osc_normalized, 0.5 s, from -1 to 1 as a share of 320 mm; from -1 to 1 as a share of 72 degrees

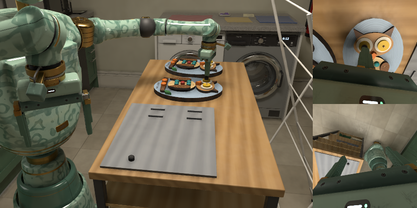R 481 -283 267, 1 0 -100, -65 -76 0, 110. L 472 635 85, 1 -1 -100, 9 -100 1, 0. Base. Camera 912 -630 594, -44 77 -45, 87 49 -2

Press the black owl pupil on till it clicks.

[0.000, 0.000, 0.000, 0.000, 0.000, 0.000, -1.00, -0.001, 0.002, -0.042, 0.000, 0.000, 0.000, 1.00, 0.000, 0.000, 0.000]
